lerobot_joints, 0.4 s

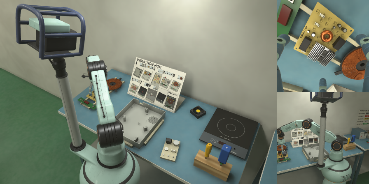R joints -51 55 61 -5 61 54, 416 507 91, 2 0 -100, 100 -2 2, 140, tips 0 -78 147, 67 39 147, -67 39 147. Torso joints 317. Base. Camera -524 -570 1201, 62 45 -64, 56 -83 -4
{"j1.pos": -50.5, "j2.pos": 54.7, "j3.pos": 60.9, "j4.pos": -4.7, "j5.pos": 60.9, "j6.pos": 53.5, "grip.pos": 99, "thumb_x.pos": 0.0, "thumb_y.pos": -78.3, "thumb_z.pos": 146.6, "index_x.pos": 67.5, "index_y.pos": 38.9, "index_z.pos": 146.7, "middle_x.pos": -67.4, "middle_y.pos": 38.9, "middle_z.pos": 146.8, "t1.pos": 316.5, "forward.pos": 0.0, "left.pos": 0.0, "turn_left.pos": 0.0}

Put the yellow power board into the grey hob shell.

{"j1.pos": -50.0, "j2.pos": 56.1, "j3.pos": 61.4, "j4.pos": -4.2, "j5.pos": 59.2, "j6.pos": 52.8, "grip.pos": 99, "thumb_x.pos": 0.0, "thumb_y.pos": -78.2, "thumb_z.pos": 146.6, "index_x.pos": 67.2, "index_y.pos": 38.7, "index_z.pos": 146.6, "middle_x.pos": -67.1, "middle_y.pos": 39.5, "middle_z.pos": 146.6, "t1.pos": 316.5, "forward.pos": -0.1, "left.pos": 0.1, "turn_left.pos": 0.0}
